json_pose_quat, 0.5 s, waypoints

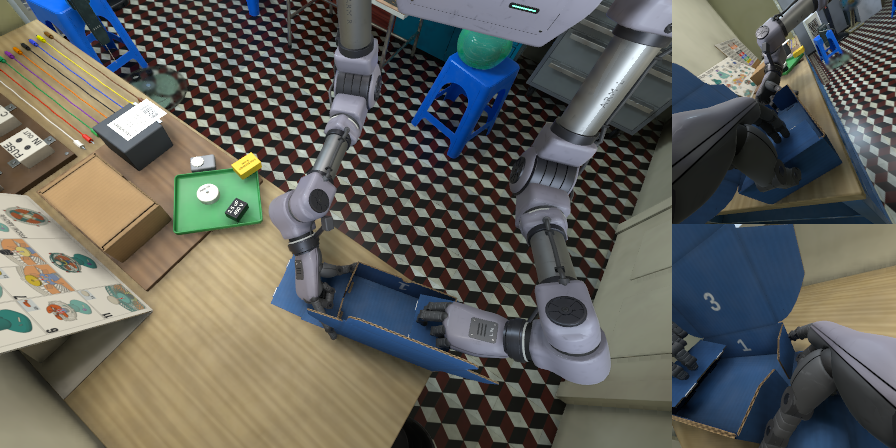R 444 -55 824, 5 82 -56, 99 -10 -6, 96, tips 9 -32 112, 28 121 117, 5 40 64, -11 38 58, -27 36 57. L 436 135 864, -1 -19 -98, 6 98 -19, 47, tips 15 -16 124, 23 -78 125, 5 -79 126, -11 -40 66, -27 -38 60. Base. Camera 613 -64 1506, -44 -8 -89, -30 95 6
{"right": {"position": [0.444, -0.055, 0.824], "rotation": [0.332, -0.665, -0.584, -0.328], "gripper": 0.096, "thumb": [0.009, -0.032, 0.112], "index": [0.028, 0.121, 0.117], "middle": [0.005, 0.040, 0.064], "ring": [-0.011, 0.038, 0.058], "little": [-0.027, 0.036, 0.057]}, "left": {"position": [0.436, 0.135, 0.864], "rotation": [0.000, 0.030, 0.995, -0.093], "gripper": 0.047, "thumb": [0.015, -0.016, 0.124], "index": [0.023, -0.078, 0.125], "middle": [0.005, -0.079, 0.126], "ring": [-0.011, -0.040, 0.066], "little": [-0.027, -0.038, 0.060]}, "base": [0.000, 0.000, 0.000]}

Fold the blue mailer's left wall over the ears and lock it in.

{"right": {"position": [0.442, -0.054, 0.821], "rotation": [0.339, -0.662, -0.581, -0.331], "gripper": 0.095, "thumb": [0.010, -0.031, 0.113], "index": [0.028, 0.119, 0.118]}, "left": {"position": [0.435, 0.133, 0.857], "rotation": [0.000, 0.040, 0.999, -0.027], "gripper": 0.044, "thumb": [0.015, -0.020, 0.124], "index": [0.023, -0.076, 0.125], "middle": [0.005, -0.076, 0.125], "ring": [-0.011, -0.040, 0.065]}}
